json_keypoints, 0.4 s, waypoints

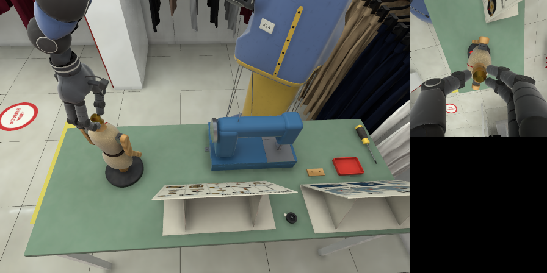R 897 -271 358, 0 -1 -100, 93 37 0, 30, tips 0 -27 176, 15 25 177, -15 26 178. Base. Camera 1094 238 904, -49 -30 -82, -55 83 3
{"arm": {"points": [896.4, -270.0, 477.5, 873.8, -280.0, 357.5, 920.0, -261.8, 357.6], "thumb": [0.0, -26.6, 176.2], "index": [15.2, 25.3, 177.2], "middle": [-15.2, 25.7, 177.7]}, "base": [0.0, 0.0, 0.000]}

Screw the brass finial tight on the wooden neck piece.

{"arm": {"points": [897.8, -271.9, 477.0, 888.7, -296.1, 357.2, 907.4, -249.4, 356.9], "thumb": [0.0, -26.7, 176.2], "index": [15.2, 25.8, 178.2], "middle": [-15.2, 25.3, 177.6]}}
